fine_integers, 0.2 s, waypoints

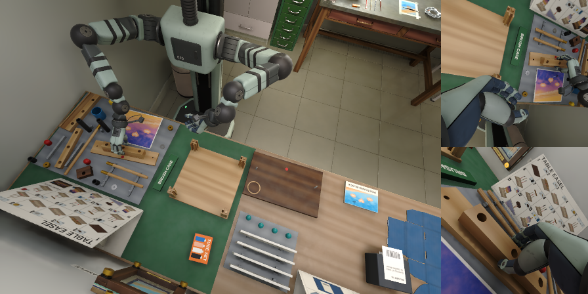R 613 -146 44, 25 3 -97, 96 11 25, 29, tips 13 17 105, 18 58 106, 3 59 106, -10 59 102. L 474 141 244, -32 -91 -28, -39 -14 91, 20, tips 12 -23 105, 18 -55 105, 3 -55 105, -10 -56 102. Base. Camera 866 380 962, -41 -10 -91, -31 95 3
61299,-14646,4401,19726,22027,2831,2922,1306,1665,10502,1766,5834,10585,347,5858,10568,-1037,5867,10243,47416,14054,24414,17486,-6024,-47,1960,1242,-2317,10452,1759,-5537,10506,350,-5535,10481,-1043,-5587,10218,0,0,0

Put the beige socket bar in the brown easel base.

61270,-14645,4369,19728,22033,2820,1339,1406,3265,10102,1766,5034,10285,347,5558,10368,-1037,5667,10143,47406,14047,24417,17485,-6025,-46,1915,1226,-2323,10454,1757,-5557,10510,349,-5474,10486,-1046,-5572,10222,-2,-9,-1
